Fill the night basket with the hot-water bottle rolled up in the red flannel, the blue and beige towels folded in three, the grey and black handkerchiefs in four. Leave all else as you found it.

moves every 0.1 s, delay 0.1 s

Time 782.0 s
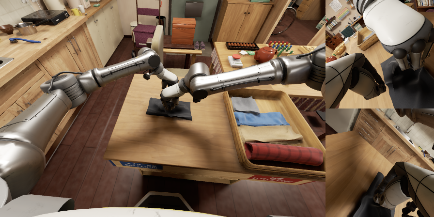C552 R506631355500600507400500506000t517541634i519555635m507548568r489546560e606547318 L508631380500600500400500506000t517456634i518443636m507453573r489455565e416580329

Rt497481500i498525502m500501508r500498508 Lt497520500i498478501m500500506r500501505
Rt496480500i497524500m499501508r500500507 Lt496522500i498477500m499500506r500501505
Rt498487500i498514498m499500506r500499506
Rt499495500m500500502 Lt499506500r500500502
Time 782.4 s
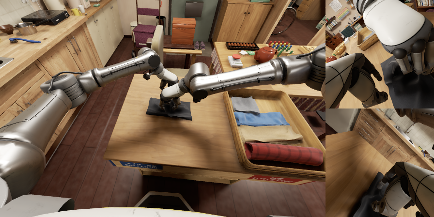C552 R506631355500600507400500506027t514521634i517580636m506549577r489544569e606547318 L508631380500600500400500506025t514478634i517420636m506453580r489456571e416580329

Rm500499501
Rm500499501
Rt500501500i500499500m500499502 Lt500499500
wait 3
Rt500501501i499499500
hold
Rt500501500i500499500
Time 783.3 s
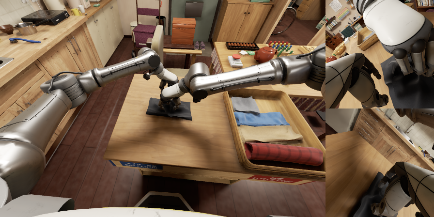C552 R506631355500600507400500506026t514522634i516580636m507547580r489543571e606547318 L508631380500600500400500506027t514479634i516418636m506453580r489456571e416580329

hold
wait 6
R500500498 L500500499500501500500
R500501498499501500500 L501501498500502500500
R500503498498502500500 L502501496500503500500
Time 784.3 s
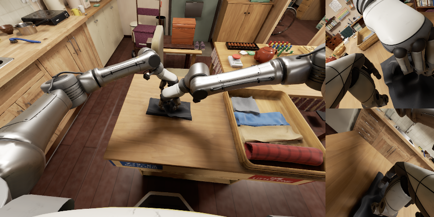C552 R507632355500600506400500507025t514522634i516580636m507547580r489543571e606547318 L508632380500600500400500507027t514479634i516418636m506453580r489456571e417580329

R501504497498502500500 L503502495500505500500
R501505497499502500500 L503504496501506500500
R500506497499503501500 L503506497501505500500
R500507498499503501500 L501508497500504500500
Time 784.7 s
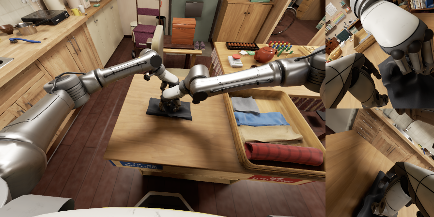C552 R507634354500600504401500510025t514522634i516580636m507547580r489543571e606550318 L509634379500600500401500514027t514479634i516418636m506453580r489456571e418581329

R500507499500503500500 L500509497
R499507498 L500509498500502500500
R499507498500501500500 L500508498
R500508499500501500500 L500508499
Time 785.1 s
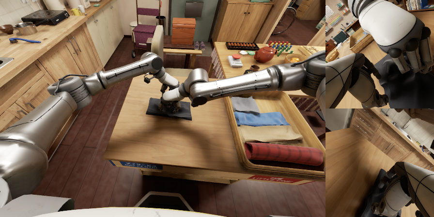C552 R507638354500600503401500513025t514522634i516580636m507547580r489543571e606553318 L509638379500600500402500518027t514479634i516418636m506453580r489456571e420583328

R500508499 L500508499
R500507499 L500506499
R500506499 L500504499
R500504498 L500503499
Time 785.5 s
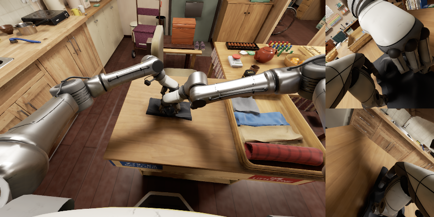C552 R507641354500600503401500514025t514522634i516580636m507547580r489543571e606556318 L510641379500600500402500518027t514479634i516418636m506453580r489456571e420585328

R499503498 L500502499i500501499
L499502499
R500502499 L499502499i500501499
Lt500499500i500501500
Lt501494499i500506499m500500499r500500499
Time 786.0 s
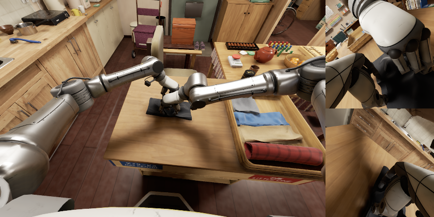C552 R507641354500600504401500514026t514522634i516580635m507547580r489543571e606556318 L510642379500600500402500518026t514479634i516419635m506453580r489456571e421585328

Lt501488498i501512498m501500496r500500497
R499503499t501503500i500497500 L499502499t502478495i503521495
Rt501504500i500495500 L500502499t503469490i504530490m500500497r500500497
R499503499 L501502499t503471488i504527489m500500497r500500497
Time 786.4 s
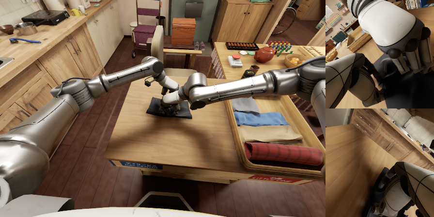C552 R506641354500600504401500514024t514522634i516578635m507547580r489543571e606556318 L510642379500600500402500518000t518457630i519441630m507453576r489456568e421585328

R498503499t501504500i500495500 L501501499t501479491i503519492m500500497r500500497
Rt501504500i500495500 L501501499t502478491i504520492m500500497r500500497
R498503499t501504500i500495500 L502502499t502477490i504520491m500500497r500499497
Rt501504500i500494500 L502503499t502476489i504520490m500500497r500499497
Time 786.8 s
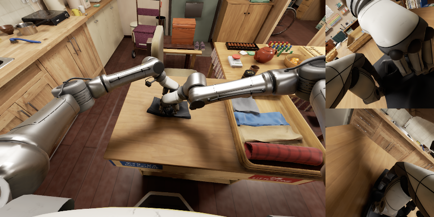C552 R506641354500600504401499514019t514525634i516574636m507547580r489543571e605557319 L511642379500600500402500518000t517458631i518442631m507453572r489456564e422585329

R499504499t501504500i500494500 L502503499t502475488i504521489m500500497r500499497
R499504499t501505500i501493500 L502503498t502475488m500499497
R499504499t501505500i501493500 L502503498t502474488i504523489r500499498
R499504499t501505500i501492499 L502503498t502474488i504524488
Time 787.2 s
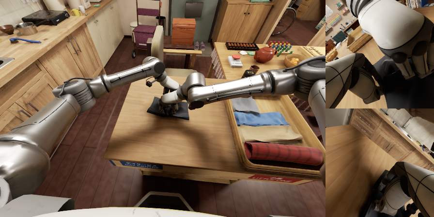C552 R505641355500600504401499514012t515530634i516569636m507547580r489543571e605557319 L511642379500600500402500517000t518457631i519442632m507452568r489455561e422585329

Rt501504500i501492499 L502503498t502473487r500499499
R500504499t501504500i501493499 Lt503472487i505525487
R499503499t501505500i501495500 L502503498t503472487i505526487
Rt501505500i501495500 L502503499t503471486
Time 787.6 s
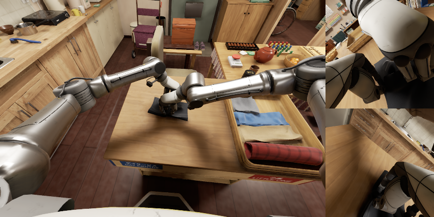C552 R504641355500600504401500514006t516532635i517561636m507547580r489543571e604557320 L512642379500600500402500517000t517457632i518442633m507452568r489454560e422585329

Rt501506500i500495500 Lt503470486i505527486
Rt501507500i500494500 Lt503470485
Rt501503500i501494499 L500503499t503469485
Rt501505499 Lt503469485i505528485
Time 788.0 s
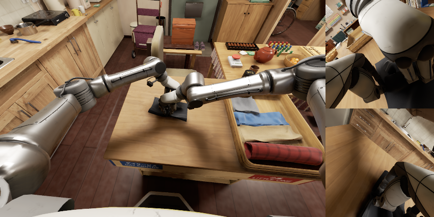C552 R504641355501600504401500514001t516535636i518556636m507547580r489543571e604557320 L512642379500600500402500517000t517457632i518442633m507452568r489454560e423585329

Rt502519494i503485494m500500499r500500499 Lt503469485
Rt504532487i505473486m500500496r500500497 L500503498t503469484
Rt505540480i507464478 Lt504468484i506529484
Rt505538481m500500497r500500497 L500502499t504468484
